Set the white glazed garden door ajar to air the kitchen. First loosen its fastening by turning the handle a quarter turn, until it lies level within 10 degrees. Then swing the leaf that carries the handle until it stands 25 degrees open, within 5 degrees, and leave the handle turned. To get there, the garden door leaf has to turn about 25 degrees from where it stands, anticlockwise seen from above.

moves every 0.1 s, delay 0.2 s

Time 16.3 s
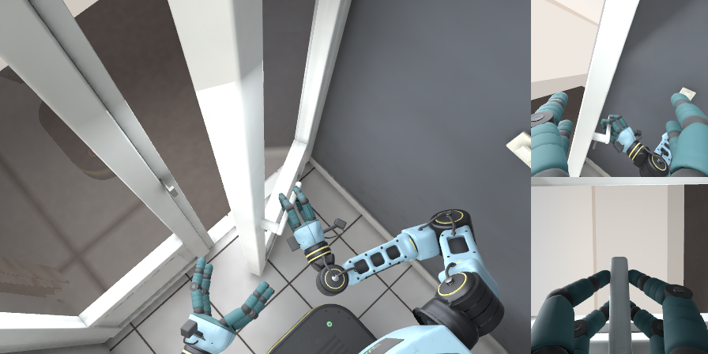C573 R517788328458500591500600499015t519484630i519516631m481505630r481494630e611786303 L487732274541507591587468464112t519566631i519434631m481434631r481566631e468791180

Rt500490501i500509500m500516501r500485501
Rt500496501i500505500r500487501
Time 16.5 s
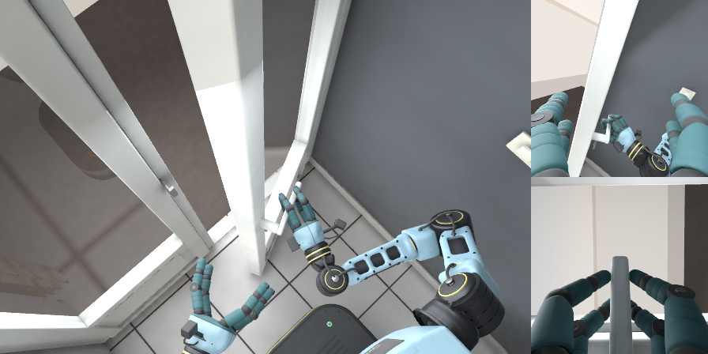C573 R517788327458500591500600500019t519483630i519518631m481507630r481492630e611786303 L487732273541507591587468464112t519566631i519434631m481434631r481566631e468791180

Rm500507500
R504499498t500491500i500510500m500514500r500486500
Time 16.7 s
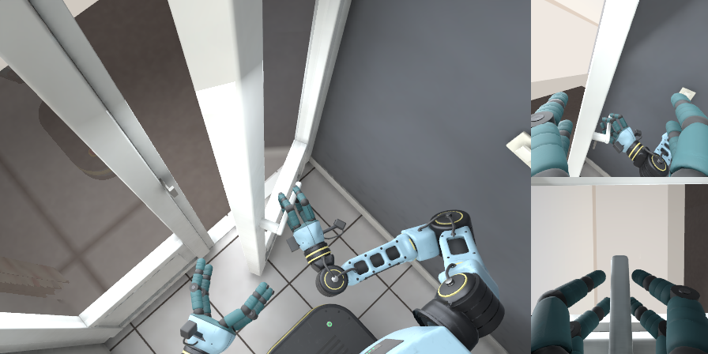C573 R516788327458500591500600500031t519475630i519523631m481517631r481483631e611787303 L487732273541507591587468464112t519566631i519434631m481434631r481566631e468791180

R507499496t500478500i500522500m500525500r500475500
R515499491t500479500i500521500m500523500r500477500
